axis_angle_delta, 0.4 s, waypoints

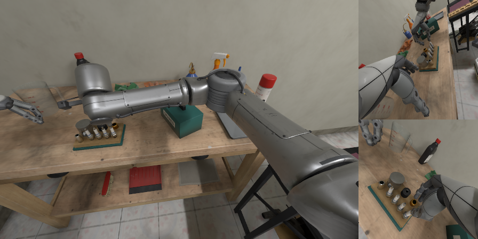R 588 208 263, 0 0 -100, 94 34 0, 27, tips 15 29 134, 26 72 135, 7 72 136, -11 43 71. L 539 475 302, 0 0 -100, -58 82 -1, 104, tips 9 10 133, 25 -112 135, 6 -113 135, -11 -113 131. Base. Head -8 42. Camera 138 -8 643, 73 -10 -67, -14 -99 0

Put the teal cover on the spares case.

right position: 0.7 -3.4 4.3; rotation: 0.01 -0.04 1.00 10.0; gripper: 2.7; thumb: 0.0 0.0 0.0; index: 0.0 0.1 0.0; middle: 0.0 0.1 0.0; ring: 0.0 0.0 0.0
left position: 0.0 0.0 0.1; rotation: 0.90 -0.43 0.07 0.1; thumb: 0.0 0.0 0.0; middle: 0.0 0.0 0.0
base: 0.0 0.0 0.0
